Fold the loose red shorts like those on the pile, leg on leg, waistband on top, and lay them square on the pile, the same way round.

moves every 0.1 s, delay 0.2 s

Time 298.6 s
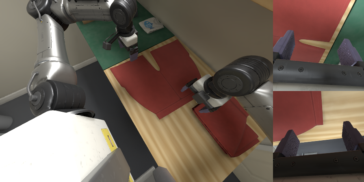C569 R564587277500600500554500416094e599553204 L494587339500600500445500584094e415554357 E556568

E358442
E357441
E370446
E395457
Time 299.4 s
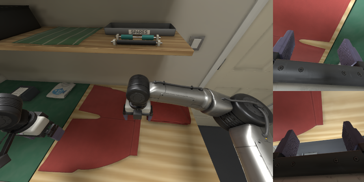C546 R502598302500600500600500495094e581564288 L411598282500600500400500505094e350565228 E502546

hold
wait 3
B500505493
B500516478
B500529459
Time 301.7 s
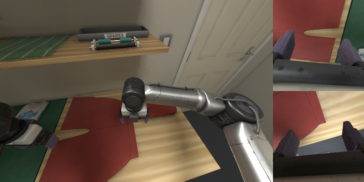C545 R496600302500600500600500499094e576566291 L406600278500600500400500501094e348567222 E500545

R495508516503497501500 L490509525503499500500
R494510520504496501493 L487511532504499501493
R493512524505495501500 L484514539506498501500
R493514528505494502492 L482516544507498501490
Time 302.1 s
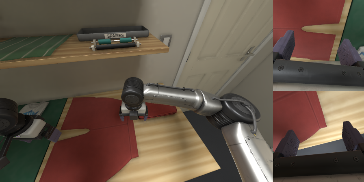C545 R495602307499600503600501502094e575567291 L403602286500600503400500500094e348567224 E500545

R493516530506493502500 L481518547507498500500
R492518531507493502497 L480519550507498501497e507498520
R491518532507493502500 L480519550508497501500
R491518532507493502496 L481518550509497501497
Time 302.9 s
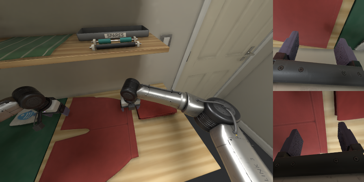C544 R489612329493598518598503522077e569571291 L389613320497598521400499493077e356564237 E500545

R492519526507492502500 L485518542508497501500
R493520525507493502496 L485518541509498500496e513506522
R493519524507493502500 L486518539509498500500
R492519523507493502497 L487518537508497501497
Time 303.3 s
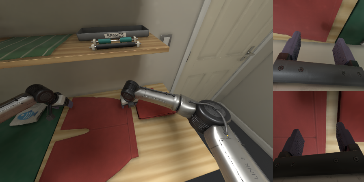C544 R486619340488595527595503532071e565575291 L382620339495595531401499489070e361567247 E500545

R493518521507493502500 L489517533507497501500
R494517518507494502500 L491514530507498501500
R495514515506495502500 L492513525507498501500
R496512513504495502497 L493511521506498500497
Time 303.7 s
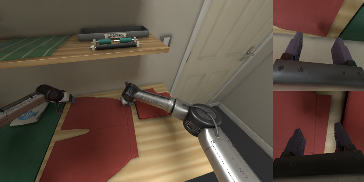C545 R482631352483592535591501541064e560584293 L376632357494591541401499486063e365575259 E500545

R496510510503496501500 L495508516504499500500
R497508507503497501500 L497506512503499500500
R498505504 L498504508
R500503503501499500500 L498503504502499500500
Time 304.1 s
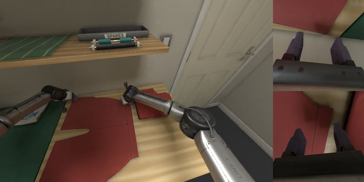C545 R481636358478589539588501548061e557588292 L373636366492588547401500484060e370579264 E500545

L499501502
hold
hold
R500500500
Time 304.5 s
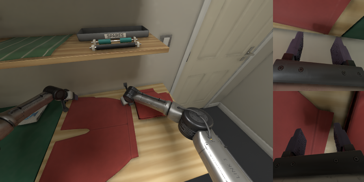C545 R480638359477589541587500549061e556589292 L372638368492587549401500483060e371580266 E500545

hold
R499500501 L500500501
R498500502 L500500503
R496501504 L501501505
R495502505 L501502507499500500500
R494503507499500500500 L501503508
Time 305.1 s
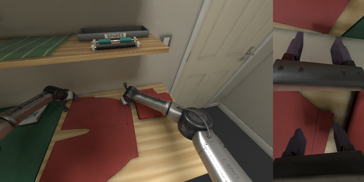C545 R480638360477588541587500549061e556589292 L372638369492586550401500483060e372580266 E500545

R493503509 L501504509
R492505509499500499500 L502506510499500500500
R492508508499500499500 L502508511
R493510508499500499500 L501510510499500500500
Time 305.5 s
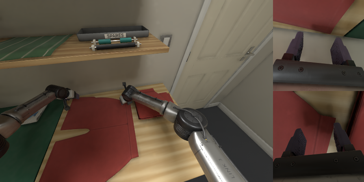C545 R477639362477589540587500549061e550590292 L373639372492587549401500483060e375581269 E500545

R495511507499500499500 L500511507499500500500
R497512504 L501511504
R498511502499500500500 L501511503
R499509502 L500510502499500500500
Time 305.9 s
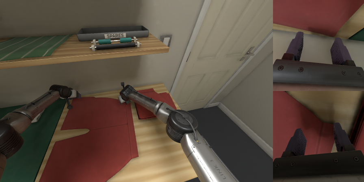C545 R475643366478590538587500549061e542592291 L373643376492588547401500483060e381585274 E500545

R499508501499500499500 L500508501
R500506500 L500505501
R500504500 L499503500
hold
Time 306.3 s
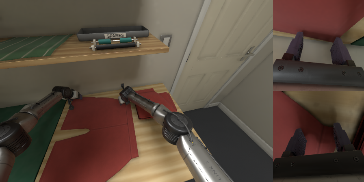C545 R474647367479591537587500550061e538594290 L374647377492588546401500483060e384587276 E500545

hold
hold
R500500500 L500501500
R500501500
R500502500 L500502500
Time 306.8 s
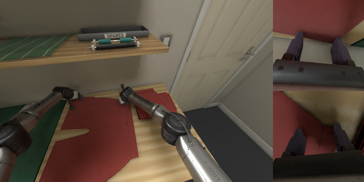C545 R474648367479591537587500549061e537594289 L374648377492588546401500483060e385588276 E500545

L500502500
R500501500
hold
L500500500500500500497
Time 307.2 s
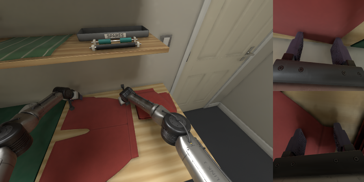C545 R474649367479591537587500549061e537594289 L373648377492588546401500483060e385588276 E500545

hold
hold
L500500500500500500509
R500500500500500500497
hold
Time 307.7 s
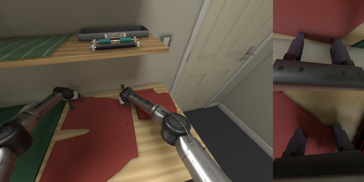C545 R474649367479591537587500549061e537594289 L373648377492588546401500483057e385588276 E500545

hold
hold
hold
hold
hold
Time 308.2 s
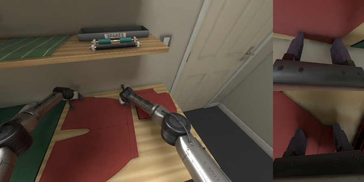C545 R474649367479591537587500549058e537594289 L373648377492588546401500483059e385588276 E500545

R499501500 L500501500
R500501500500500500497 L500502500500500500496
R500501499
L500501500500500500496
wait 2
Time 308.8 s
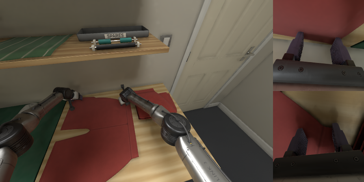C545 R474649367479591537587500549055e537595289 L373649377492588546401500483059e385589276 E500545

L500500500500500500497
hold
hold
R500500500500500500495 L501501500500500500497
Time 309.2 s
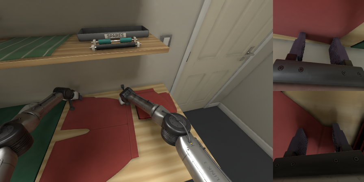C545 R474649366479591537587500549055e537595289 L373649377492588546401500483053e385589276 E500545

R499500500 L502501500
R498500499500500500490 L502501500500500500495e501496502
R497500498 L503500500
R497501498500500500490 L503500500500500500495
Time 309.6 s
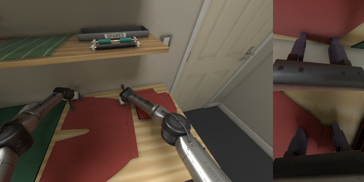C545 R474649367479591537587500549055e537595289 L374649377492588546401500483050e385589276 E500545

R497501498500500500494 L503500500
R498500498500500500490 L503500500500500500495
R498500498 L503500501
R498500499500500500490 L503500501500500500495
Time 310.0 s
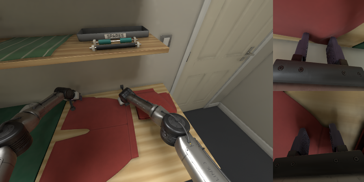C545 R473649366479591537587500549045e536595289 L375649377492588546401500483040e385587277 E500545

R497500499 L503500501
R497500499500500501495 L503501500500500500495
R498500498 L503501500
R499501498500500500494 L503500500500500500495
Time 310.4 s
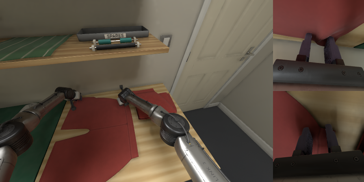C545 R472649365479591537587500549031e536595289 L376649377492588546401500483030e386587277 E500545

R498501498 L503500501
R497500499500500500495 L503501501500500500495
R497500499 L503501500
R498500499500500500495 L503501500500500500495
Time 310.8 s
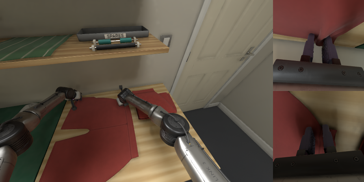C545 R471649365479591537587500550020e536595289 L377649377492588546401500483020e386587277 E500545

R498501498
R498501498500500500495 L503501500500500500494
R497500498500500500495 L503501500500500500494
R497500498 L503501500
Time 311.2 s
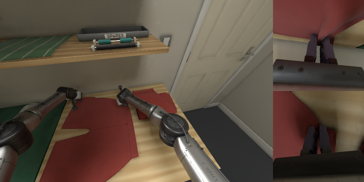C545 R470649364479591537587500550010e535595289 L378649378492588546401500483011e386587277 E500545

R497501498 L503501500
R498501498 L504501500
hold
hold
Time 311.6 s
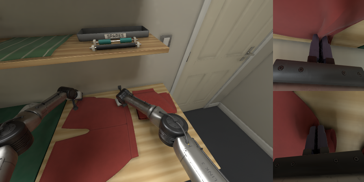C545 R469649364479591537587500549003e535595289 L379649378492588546401500483004e386587277 E500545

hold
R500499499 L500498500
R500497499 L500496500
R500494500e501493502 L500491500
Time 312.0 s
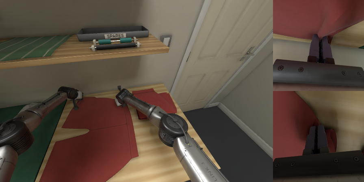C545 R468649363479591537587500550003e535595289 L380649378492588546401500483004e386587277 E500545

R500492500 L500487499
R500488500 L500483499
R501487498499500500500 L500480498
R502484498 L500477495
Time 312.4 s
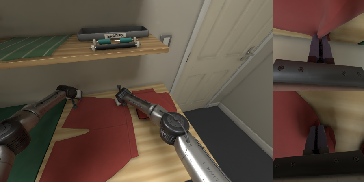C545 R468646363479591537587500550003e535593289 L380645378492588546401500483004e385585277 E500545

R502482497 L501474493501500500500
R502481495 L502472490
R504481493499499499500 L502471487500502500500
R505481491499495499500 L503472484500506500500
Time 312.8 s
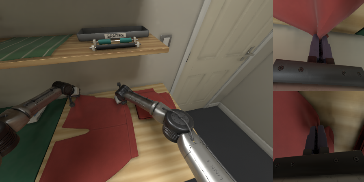C545 R469639362479591536587500550003e538590290 L380635375492588547401500483004e381580274 E500545

R504482490500492500500 L504474483500510500500
R504484489500490500500 L504476481500512500500
R503485488499489500500 L505479480500513500500
R503487488499490500500 L504481481500513500500
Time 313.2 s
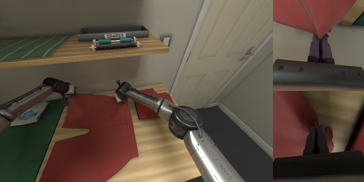C545 R471632358477591534583500556003e545586292 L382624369496588548400500493004e373574267 E500545

R503490490500491500500e513493502 L504485483500512499500e487490484
R502493491500492499500 L504488486500510499500
R502494493499494499500 L503491488500508500500
R500496495499496500500 L502495492500505500500
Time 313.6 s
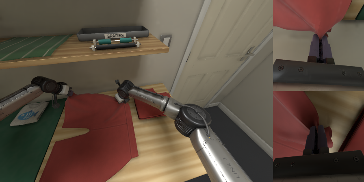C545 R472627354473591531574500567003e551584293 L384616361505587548401500510004e366571260 E500545

R500498497500497500500 L501497495500503500500
R501499499
L500499499500501500500
hold
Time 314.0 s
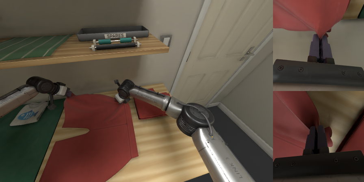C545 R472626352471592528570500571003e553582293 L384614358508587548401500517004e363569256 E500545

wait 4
R500500499 L500499499500501500500
R500499498500499500500 L501498498
R501498497500497500500 L501497495500503500500
R501496496500496500500 L502495492500505500500
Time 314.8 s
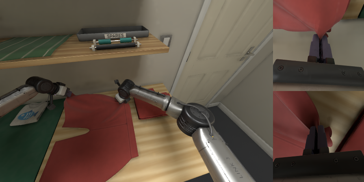C545 R472625352471592528570500571003e553582293 L384614358509587548402500518004e363569256 E500545

R501495493500494500500 L503493489500507500500
R501494491499493500500 L503492486500509500500
R502494489499491500500 L504491482500511500500
R502493488500490500500 L505490479500513500500
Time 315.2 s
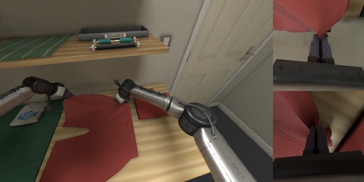C545 R473624350470591527566500575003e555582293 L385612355511587547403500524004e361569253 E500545

R502493485500488500500 L506489476500515500500
R502493483500487499500 L506489474500516500500
R502493483500486499500 L506490472500517499500
R502494482499486500500 L506491471500517499500
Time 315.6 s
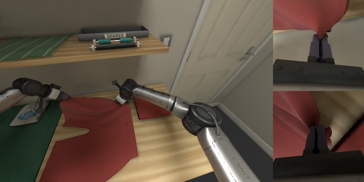C545 R473621344466592522555500584003e559582293 L387608346520587545409500541004e357569246 E500545

R502494482499486500500 L507492471500517500500
R502495482500486500500e509495500 L507493470500518500500
R502495481500485499500e509496500 L507493469500518499500e491498479
R503496481500485499500 L507494468500518499500
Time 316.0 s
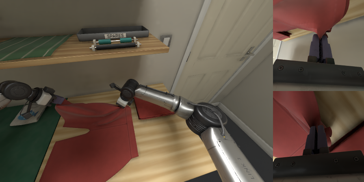C545 R474619337463592514537500593003e564582293 L390604334530587539421499561004e353570238 E500545

R503496480499485500500 L507495468500519500500
R503497480499485500500 L507496468499519500500
R503498480500485499500 L507497468499519500500
R503499480500485499500 L506498467500519500500
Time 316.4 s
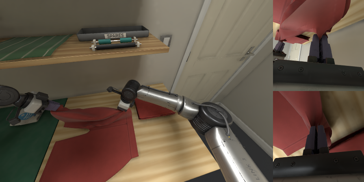C545 R475617329462592507516500599003e567581293 L393602321539587531440499580004e350570229 E500545

R503499480500485500500 L506499466500519499500
R503500480499485500500 L506500466499519499500
R504500480500485499500 L506500467499519500500
R504500480500485499500 L506500468500519500500
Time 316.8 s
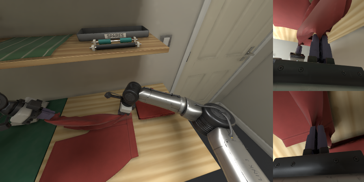C545 R476616321461592498495500600003e570582292 L395601307546587519463499593004e347571222 E500545

R504501480500485500500 L505502467500518500500
R504502481499485500500e505501499 L505504467499518499500
R504503481500485499500e502498500 L505504467499518499500
R503503481500486499500 L505504469500518500500
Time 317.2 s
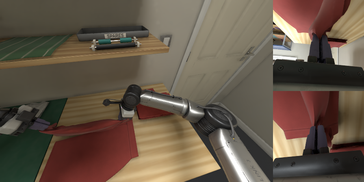C545 R478616312463592490474500596003e572583292 L398601294550586506489499599004e346572215 E500545

R503503481500486499500 L505505469500518500500
R504504481500486500500 L505506469500518500500
R505505482500486500500 L504507469499518500500
R505505483500486500500 L504508470499517500500
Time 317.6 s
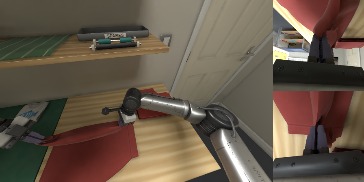C545 R479617304467593483454500589003e573583291 L400603280550586493515500599004e345573209 E500545

R504506483500487499500 L504509472499516500500
R504506483500487499500 L503510472500516500500
R504507484500487499500 L503510473500516499500
R504507485500488500500 L503511474499515499500
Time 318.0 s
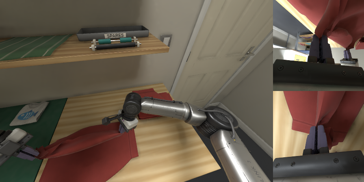C545 R481620297471593477438500578003e574585291 L401606268547586480539500592004e345574203 E500545

R504508486500489500500 L503512475499514500500
R504509486500489499500 L503512476500514500500
R504509486500489499500e499503499 L502513477500513500500e500505491
R503509487500489500500e500504499 L502514479500513500500
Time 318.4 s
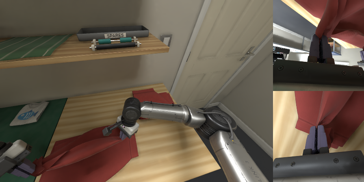C545 R482623290475593473425500566003e574588291 L403611257542586470558500582004e345574198 E500545

R503509489501490500500e501505499 L502514481500512500500
R503511489501491499500e498504500 L502516481499511500500
R503511489500492499500 L502516482499510500500
R503511490500492500500 L502516483500510500500
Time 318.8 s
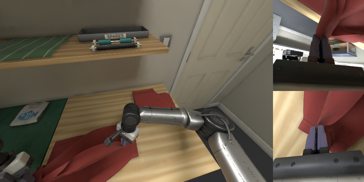C545 R484627285480593470416500554003e574590290 L404617248536586463572500570004e345576195 E500545

R503511492500494500500 L501517486500508500500
R502512493500496500500 L501517487500506500500
R502512494 L501517489
R501511494501499499500 L501516490
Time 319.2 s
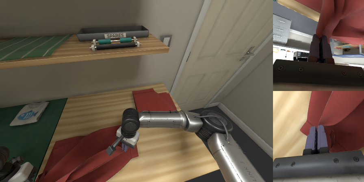C545 R485631281484593468411500545003e574592290 L404624241531585458581500559004e345576192 E500545

R501510496 L501515492
R500508497 L501513494
R500507498 L500510497
R500505499 L500508498499500500500
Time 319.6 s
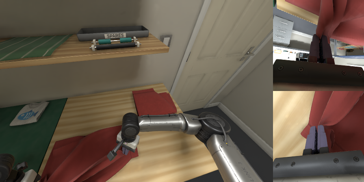C545 R485636279485594469410500543003e574595290 L405631237530585457582500557004e345576190 E500545

R501504499 L500506499
L500503499
R500501500 L500501499
hold
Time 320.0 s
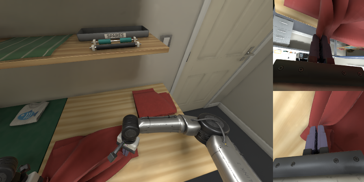C545 R485638278485594469410500543003e574596289 L405635236530585457582500557004e345576191 E500545

R500500500
hold
hold
hold
hold
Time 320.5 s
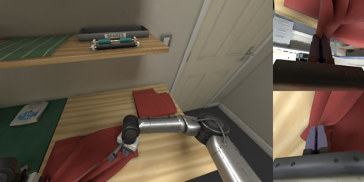C545 R485639278485594469410500543003e574596289 L405635235530585457582500557004e345576191 E500545

E503503
E521521
E550548
E578575
E591586
E580576
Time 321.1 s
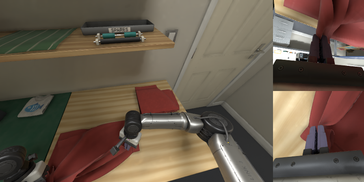C546 R489634277484594469411500546003e577592285 L407631237529585456584500555004e346572194 E504549

hold
hold
hold
hold
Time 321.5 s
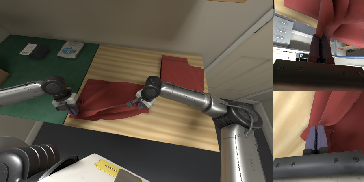C567 R503630281475594476432500573003e590587259 L413626271512585449597500523004e341567251 E523567

hold
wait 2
R500500500501500501500 L500500501501500499500
R500501500502499501500 L500500502
R501501500503499502500 L500499504502499497500
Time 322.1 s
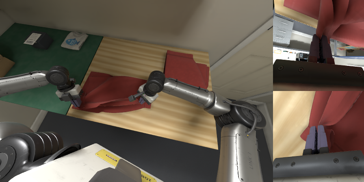C569 R506629282474594478436500576003e591586255 L415625276510585448598500518004e342566260 E525569

R501501500505500503500 L501498506503499495500
R501501499507500504500 L501498507505498493500
R501502499509500505500 L502498507506498491500
R501502500511500506500 L501499508507497490500
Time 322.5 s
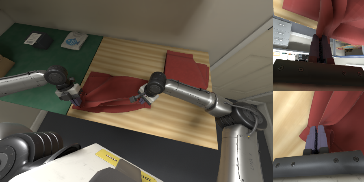C569 R506629282471594482435495576003e593587254 L415625278514586451598495519004e342566258 E525569

R501502500512500506500 L501500509508497489500
R502502499512499506500 L501500509508497488500
R502502499513499507500 L500501507508497487500
R502502500513500507500 L499502506508497487500
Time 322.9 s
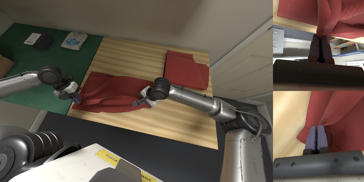C569 R506630281464593496436479574003e597590249 L416624281528587460596480521004e340567251 E525569

R502502499512500507500 L499503504508497488500
R501502499512500507500 L499504503508497488500
R502502500513500507500 L498505502508497488500
R502502500513499507500 L497506501508497488500e498510470
